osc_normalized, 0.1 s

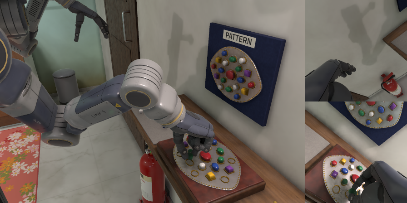R 453 -245 57, 0 0 -100, 100 2 0, 2, tips 15 35 125, 16 59 126, 7 45 64, -10 41 58, -22 41 52. L 334 341 232, 0 0 -100, -100 0 0, 96, tips 15 12 123, 21 -106 124, 4 -106 125, -13 -107 122, -28 -104 102. Base. Camera 227 -611 424, 31 83 -47, 93 -37 -4

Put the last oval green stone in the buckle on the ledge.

[-0.001, 0.000, -0.004, -0.003, -0.002, -0.005, 0.99, 0.000, 0.000, 0.000, 0.000, 0.000, 0.000, 0.000, 0.000, 0.000, 0.000, 0.000, 0.000, 0.000, 0.000, 0.000, 0.000, 0.000, 0.000, 0.000, 0.000, 0.000, -1.00, 0.000, 0.000, 0.000, 0.000, 0.000, 0.000, 0.000, 0.000, 0.000, 0.000, 0.000, 0.000, 0.000, 0.000, 0.000, 0.000, 0.000, 0.000]
